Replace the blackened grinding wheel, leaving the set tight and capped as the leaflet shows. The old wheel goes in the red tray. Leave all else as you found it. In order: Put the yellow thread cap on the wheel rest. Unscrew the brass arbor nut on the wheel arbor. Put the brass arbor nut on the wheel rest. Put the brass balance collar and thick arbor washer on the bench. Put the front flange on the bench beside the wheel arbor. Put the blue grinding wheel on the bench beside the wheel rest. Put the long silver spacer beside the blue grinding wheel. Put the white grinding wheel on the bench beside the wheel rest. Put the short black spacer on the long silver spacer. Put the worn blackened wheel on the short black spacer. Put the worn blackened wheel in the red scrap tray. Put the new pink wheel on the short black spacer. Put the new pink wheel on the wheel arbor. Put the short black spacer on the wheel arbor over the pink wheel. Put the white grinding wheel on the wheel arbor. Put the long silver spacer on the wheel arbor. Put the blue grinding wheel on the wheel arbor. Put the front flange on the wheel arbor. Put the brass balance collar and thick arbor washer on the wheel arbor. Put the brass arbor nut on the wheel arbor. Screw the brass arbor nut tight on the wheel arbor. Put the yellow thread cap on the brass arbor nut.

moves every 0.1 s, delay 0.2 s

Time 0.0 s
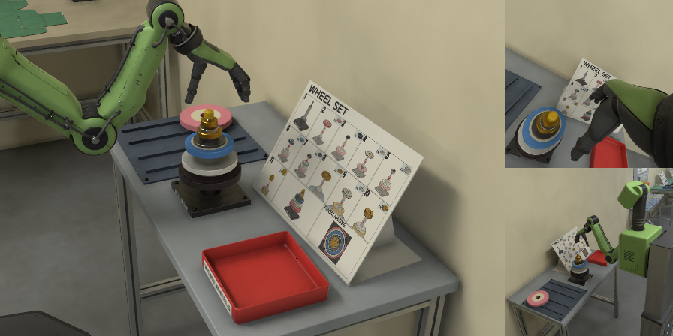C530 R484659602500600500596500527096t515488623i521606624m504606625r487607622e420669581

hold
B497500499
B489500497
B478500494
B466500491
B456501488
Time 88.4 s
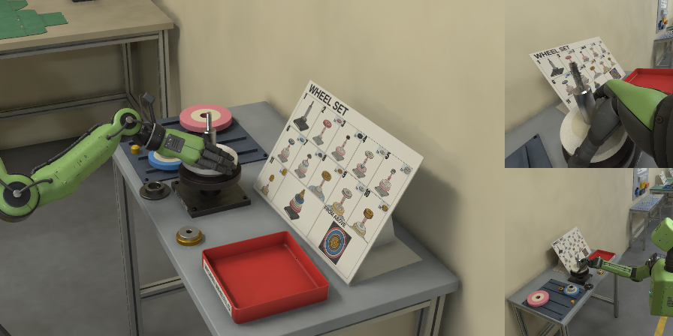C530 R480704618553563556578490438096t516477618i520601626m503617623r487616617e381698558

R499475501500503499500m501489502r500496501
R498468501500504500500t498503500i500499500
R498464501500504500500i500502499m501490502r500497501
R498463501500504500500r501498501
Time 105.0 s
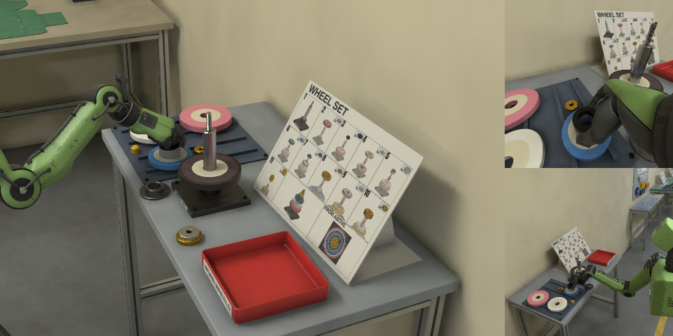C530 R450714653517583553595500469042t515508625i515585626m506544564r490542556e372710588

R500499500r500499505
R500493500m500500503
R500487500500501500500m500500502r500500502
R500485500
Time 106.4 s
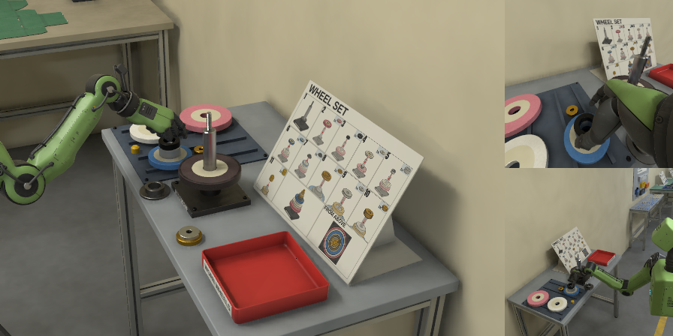C530 R451708653518583553595500467049t515503625i515591626m506543577r490540567e375708589

Rm500552517r498564528
Rm500526502r500537506
Rm500510500r500518498
Ri501504499r500507499
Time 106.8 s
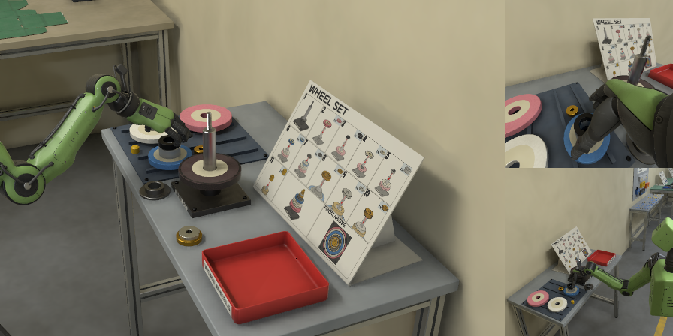C530 R451708653518583553595500467096t515488623i520602625m504597626r488588624e375708589

R500499498497498499500t500508501i501494500m500490500r500494499
R499498493493494496500t500512502i500490500r500489499
R499496485485488491500t499514501i500488500m500489500r500489500
R498495477477481487500t499513500i500490500m500488500r500488500
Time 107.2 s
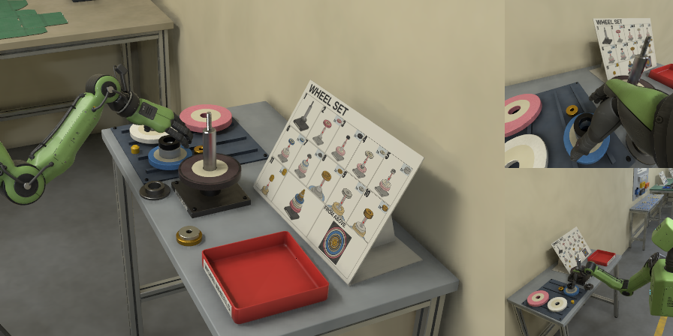C530 R451708653518584552595499468096t516489623i521602625m504604626r488604622e375708589

R496495473470476484500t500510500i500489500m500488500r500488500
R494496470465473482500t500511500i500489500m500488500r500489500
R493497469461472482500t500512500i500489500m500488500r500488500
R493498469460472482500t500510500i500488500m500488500r500488500
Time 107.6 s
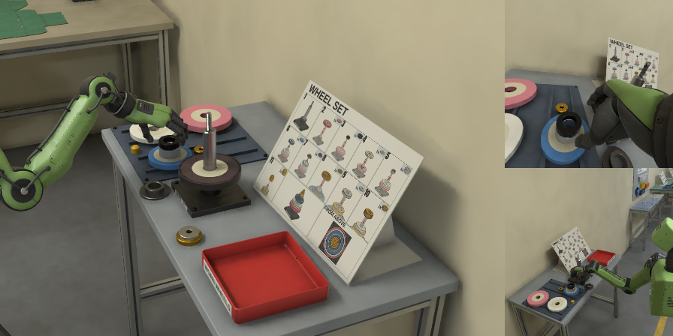C530 R450707643523593529597477496065t515506624i521586626m504586625r488586622e375708582

R493499471459472483500t500509500i500488500m500488500r500488500
R493499473458472483500t500510500i500494500m500495500r500495500
R493499475458473484500t500500499r500496500
R493500477457474485500t500504499i500495499m500497499
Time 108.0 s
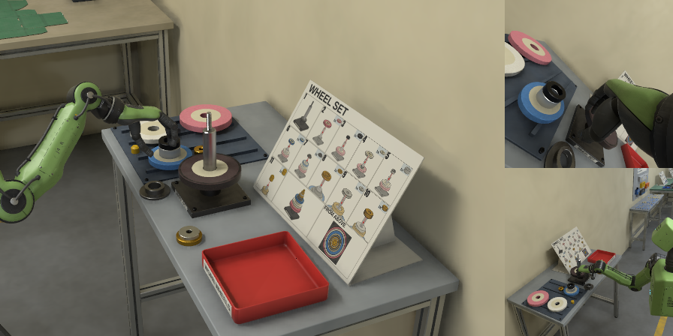C530 R448706629543589489580467549038t515518625i521571626m504572626r488572622e374708569

R494501479457474486500t500503500i500498500m500498500
R496502481457475486500t500504500i500498500m500499500
R498503482456475487500t501509499i500496499m500498500
R500504483455475488500t500501500i500501500m500499500
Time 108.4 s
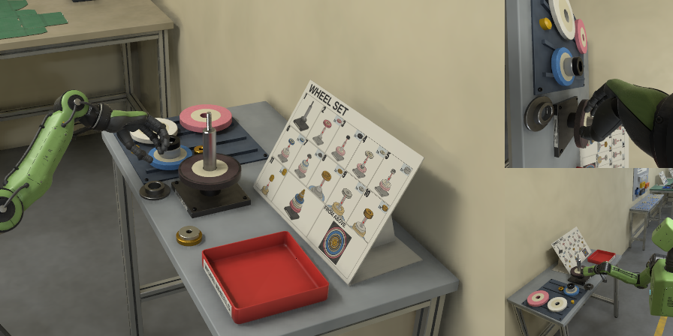C530 R446704618570561464549496587028t515524624i521566625m504568625r488568622e371707557

R502506484454476489500
R505508485454477490500m500501500
R508511486454477491500
R512513485453478492500
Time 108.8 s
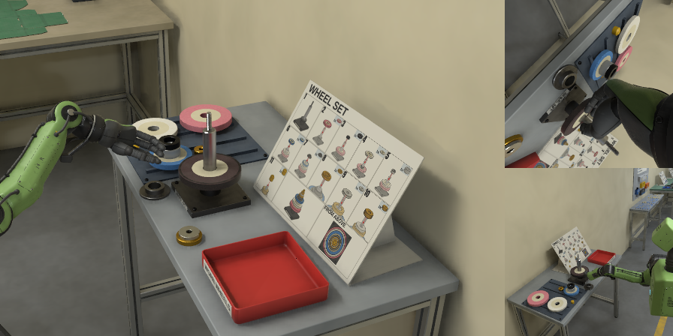C530 R447704611591523466520548585024t515528624i521566625m504567625r488568622e368705549

R514516484455479494500
R516517484459482496500
R515515486465486498500
R512511489475490499500
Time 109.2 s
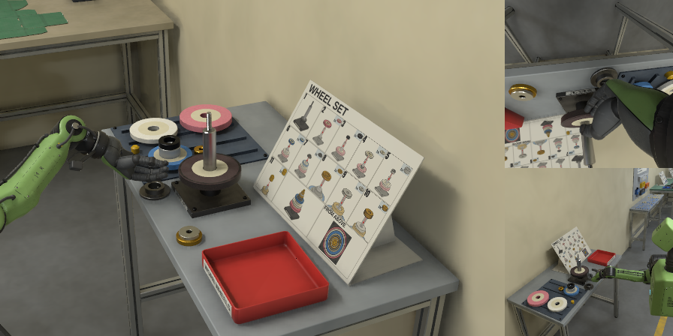C530 R451709606599497490507590543026t515526624i521567625m504568625r488568622e367703543

R507507494485494500500
hold
hold
hold
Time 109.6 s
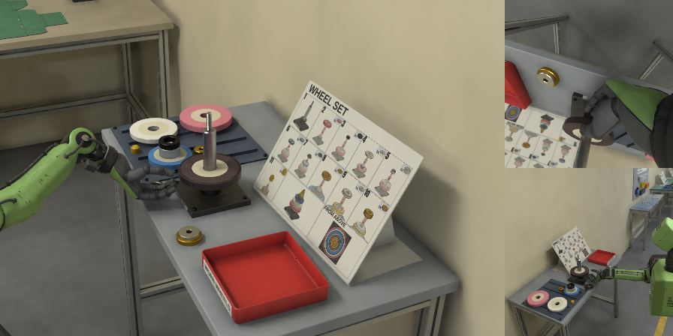C530 R457714602600495508505600507026t515526624i521567625m504568625r488568622e367702542

R507501501500501500500
R514503502
R519503503500502500500
R519502503
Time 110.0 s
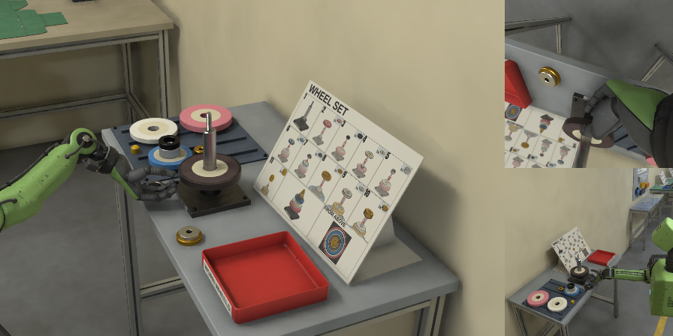C530 R457714602600495508505600505026t515526624i521567625m504568625r488568622e367702543

R517500503500502500500
R514500502
R509499501
hold
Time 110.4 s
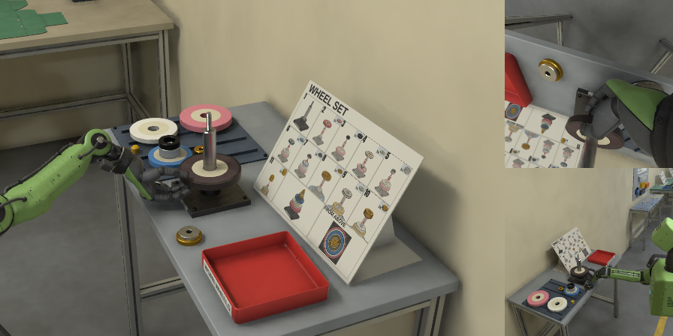C530 R465715603600495506505600505026t515526624i521567625m504568625r488568622e370704549

hold
hold
Rt500505500i500495500m500495500r500495500
hold
Ri500494500m500495500r500495500
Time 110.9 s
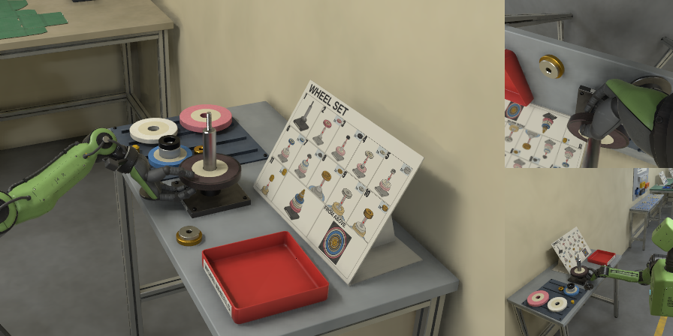C530 R468715603600495505505600505026t515526624i521567625m504568625r488568622e371704551

Rt500504500i500494500m500499500
Ri500499500r500500499
R500499501t500499500i500498500m500499500r500499500
Rt501516495i499489496m500494498r500497499
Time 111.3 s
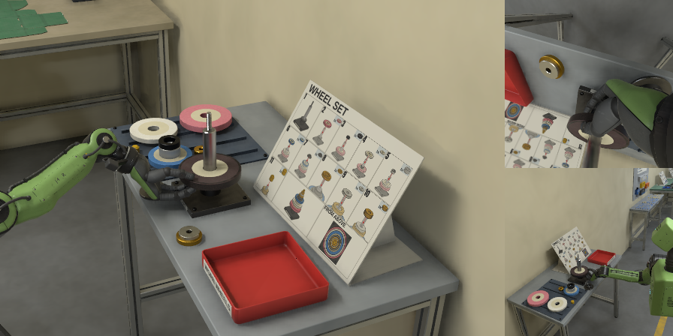C530 R468715603600495505505600505016t515531624i521562626m504563626r488563622e371704550

Rt504532485i499478491m501489495r500495498
Rt506543476i499472487m501486494r500493497
Rt506541477
Rt506541477m500486494
Ri499473487r501494498
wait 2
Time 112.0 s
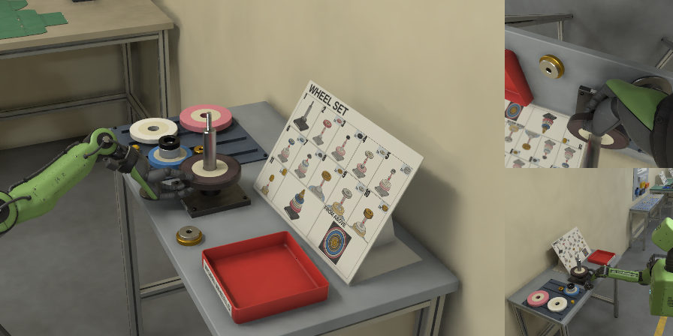C530 R468715603600495505505600505012t515534624i520560626m504562625r487563621e371704551

R500500500502500499500
R500499500504500498500
R500499500506500498500
R500499500507499497500
R500498500507499497500
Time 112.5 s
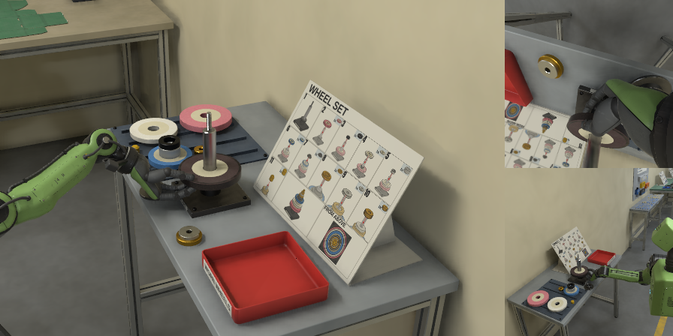C530 R468715603600494505506600507012t515534624i522560626m503562625r488563621e371704550

R500498500506498497500
R500497500505498497500
R501497499505497497500
R501496499505497497500
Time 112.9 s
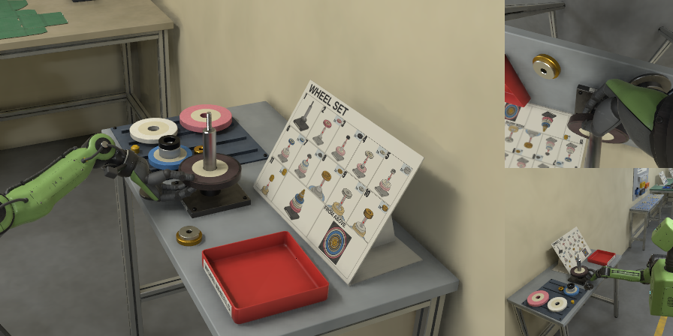C530 R468715603599490505509598515012t514534624i522559625m504562625r488564621e370703547

R501496498505497497500t509542476i497475488
R502495498504497497500
R503493498504497496500
R502492498503497496500
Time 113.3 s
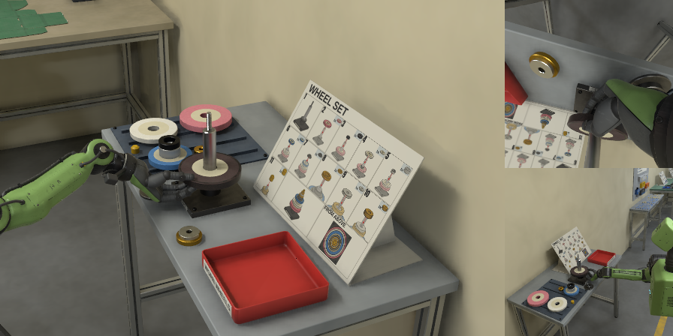C530 R468715603599486509512597521012t513533624i522559625m504562625r488565622e369701543

R502491498503497496500
R503491498503497497500
R503491498503497497500t511543475i498476488
R502492499502497497500
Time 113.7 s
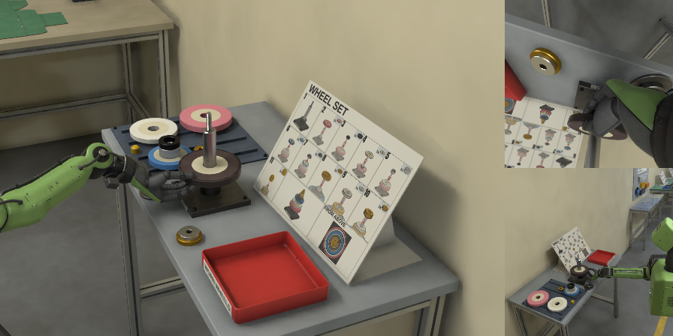C530 R468713602598482513514596524013t513533624i522559625m504563625r488565622e370698539

R502494499
hold
hold
hold
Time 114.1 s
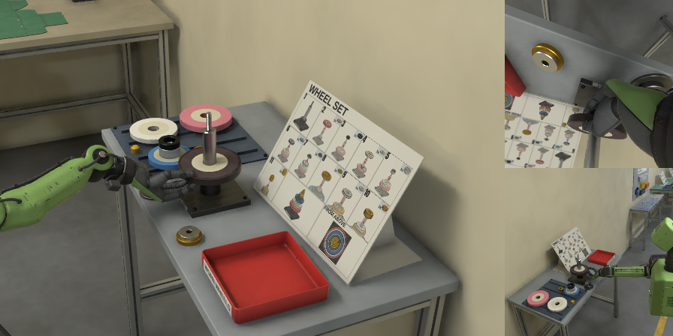C530 R469712602597480516516595526013t512533624i521559625m504563625r488565622e370696537

R500485501501503499500
R499474502501505499500t512543475i499476489
R498464504502508499500
R497457504502509499500
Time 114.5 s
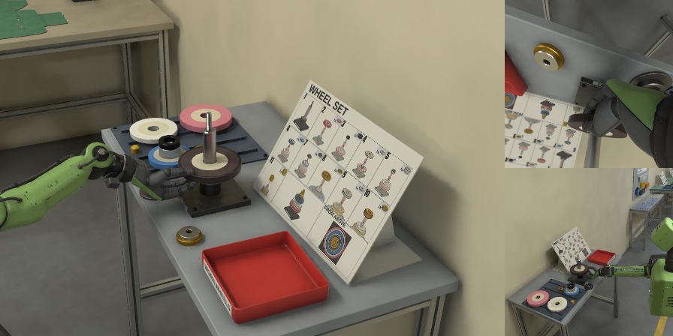C530 R468710602597480514516595525013t512533624i521558625m504563625r488565622e371696537

R497454505501510499500
R498455504500509499500t513543474
R498459504498508500500
R498461503496507501500
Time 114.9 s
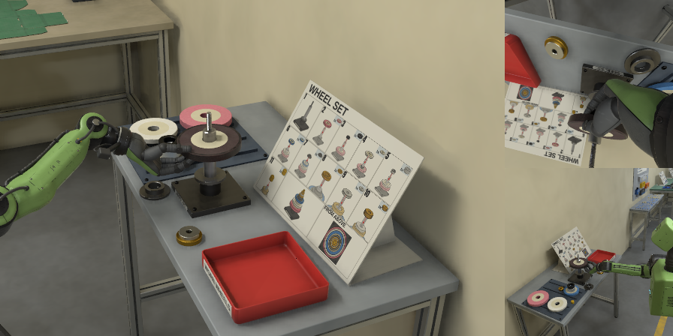C530 R467695603598480501519596522013t512533624i519559625m503563625r488565622e375696542

R498461503495506502500
R499458502495506502500
R498457502497504502500
R495459505499502500500
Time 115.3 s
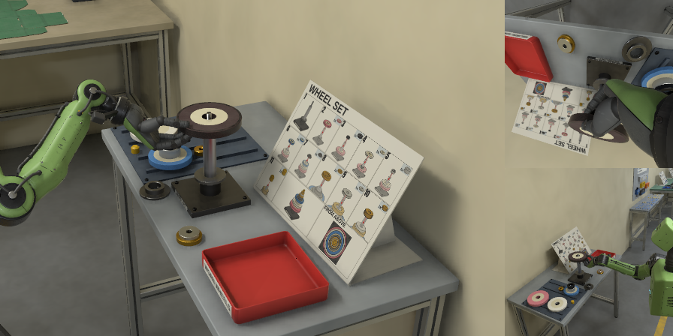C530 R466680605598484493517598513013t514533624i519559625m503562625r488564621e381697554

R484473519500495499500
R473488533500488499500
R467503544501483499500
R467511547501481499500
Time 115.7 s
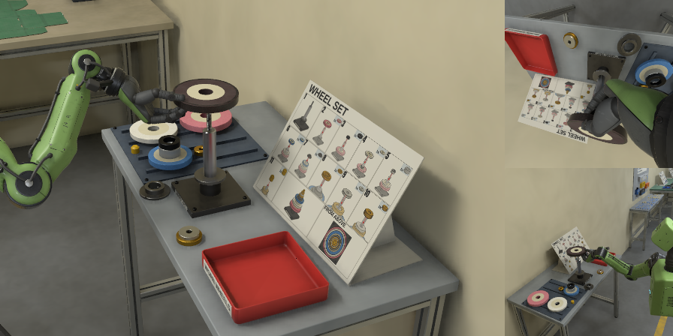C530 R462667611599486496515598510013t514533624i519559625m503562625r488563621e387695565

R470522544501481499500
R474532539501482499500
R480544530502485499500
R487553521502488499500
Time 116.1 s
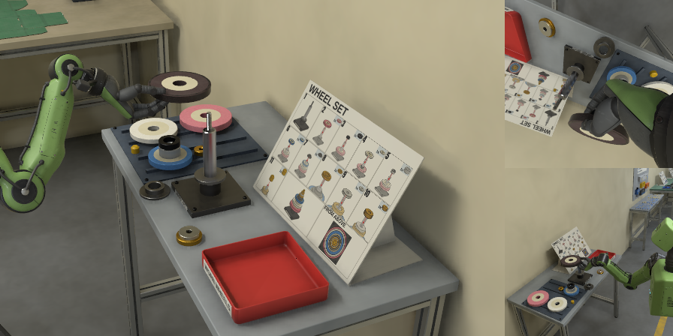C530 R449674630597486521511599513012t514533624i519559625m503562625r488563621e379705575

R494556510502491499500
R498554503501493499500
R500542500
R500528500502497500500
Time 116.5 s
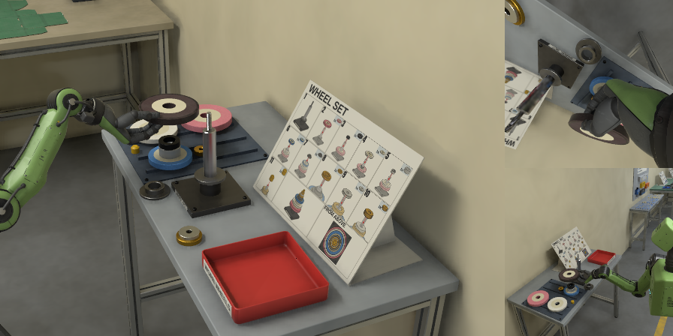C530 R445695638592486536510598515012t514533624i519559625m503562625r488563621e364714571

R499513500
hold
R499499500
hold
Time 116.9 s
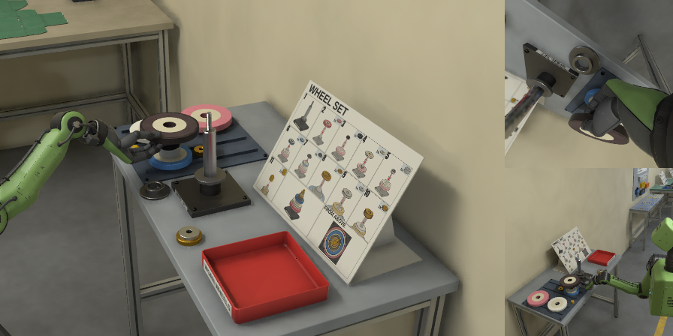C530 R446706638591486539509598515013t514533624i519559625m503562625r488563621e359716566

hold
R499498500502500499500
R499500500502499498500
R500504499502498497500
R501508499501498498500
